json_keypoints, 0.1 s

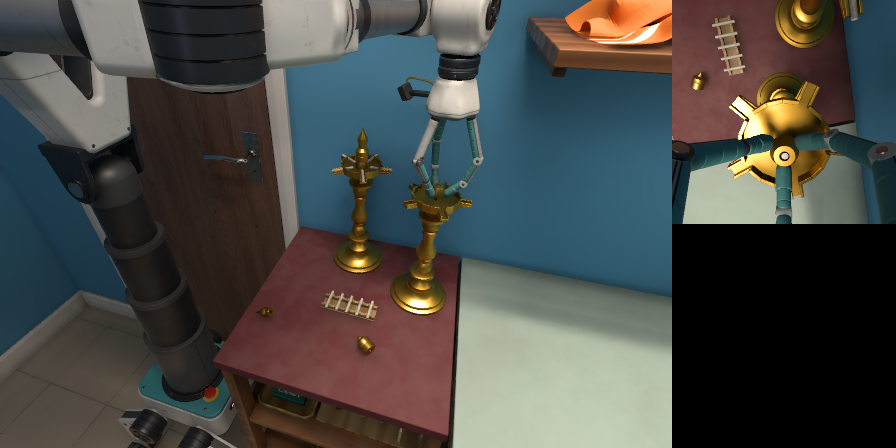R 631 155 293, 3 0 -100, 67 74 2, 21, tips 0 -17 199, 15 9 199, -14 8 199. Camera 619 -446 638, -24 76 -60, 95 30 -1
{"arm": {"points": [627.8, 154.7, 413.4, 617.1, 139.6, 293.0, 644.8, 170.0, 293.8], "thumb": [0.0, -17.0, 199.1], "index": [15.2, 8.7, 198.9], "middle": [-14.4, 8.1, 198.9]}}

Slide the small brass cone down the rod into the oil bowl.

{"arm": {"points": [628.2, 154.6, 410.3, 622.5, 145.1, 290.1, 640.1, 164.4, 290.6], "thumb": [0.0, -1.4, 193.7], "index": [-4.8, -3.4, 190.9], "middle": [5.7, -4.1, 190.9]}}
